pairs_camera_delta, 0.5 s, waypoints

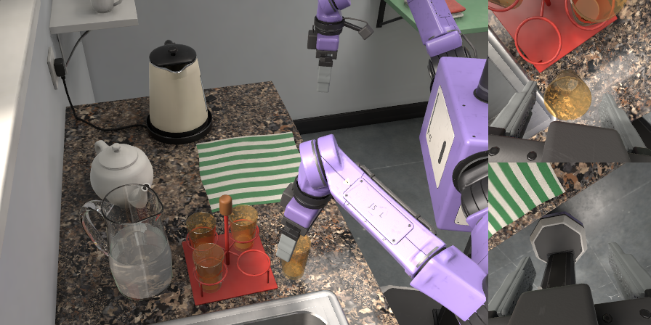R 196 -214 1302, 0 77 64, 13 -64 76, 94. L 98 144 1005, -15 70 70, 51 -55 66, 80. Base. Camera 1764, 0 -77 -64

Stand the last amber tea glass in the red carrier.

L: position x=+0 y=+19 z=+16 rotation rx=+0.0 ry=+0.3 rz=-0.4 | base forward=+0 left=+0 turn_left=+0.0
